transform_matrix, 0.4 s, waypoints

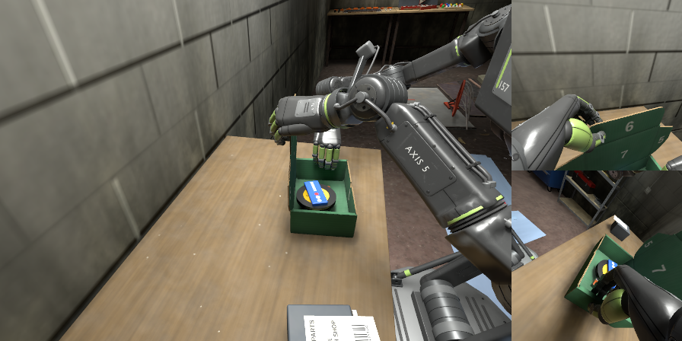R 443 -110 866, 0 1 -100, 0 100 1, 11, tips 15 34 125, 21 61 125, 4 58 125, -13 56 122, -28 57 110. L 552 84 1081, 18 -63 -75, -97 -1 -23, 10, tips 15 -36 124, 21 -61 125, 4 -59 125, -13 -57 122, -28 -58 109. Base. Camera 514 649 1356, 18 -81 -56, -98 -17 -6
right matrix: -1.000 0.004 -0.001 0.443 0.004 1.000 0.005 -0.110 0.001 0.005 -1.000 0.866; gripper: 0.011; thumb: 0.015 0.034 0.125; index: 0.021 0.061 0.125; middle: 0.004 0.058 0.125; ring: -0.013 0.056 0.122; little: -0.028 0.057 0.110
left matrix: -0.139 -0.974 0.179 0.552 -0.773 -0.006 -0.635 0.084 0.619 -0.227 -0.752 1.081; gripper: 0.010; thumb: 0.015 -0.036 0.124; index: 0.021 -0.061 0.125; middle: 0.004 -0.059 0.125; ring: -0.013 -0.057 0.122; little: -0.028 -0.058 0.109
base: 0.000 0.000 0.000

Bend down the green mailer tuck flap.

right matrix: -1.000 0.004 -0.001 0.443 0.004 1.000 0.005 -0.110 0.001 0.005 -1.000 0.865; gripper: 0.008; thumb: 0.015 0.033 0.124; index: 0.021 0.056 0.126; middle: 0.004 0.057 0.125; ring: -0.013 0.057 0.121; little: -0.027 0.055 0.109
left matrix: -0.139 -0.974 0.179 0.552 -0.773 -0.006 -0.634 0.084 0.619 -0.226 -0.752 1.081; gripper: 0.000; thumb: 0.015 -0.042 0.124; index: 0.021 -0.055 0.125; middle: 0.004 -0.051 0.125; ring: -0.013 -0.051 0.122; little: -0.028 -0.054 0.109
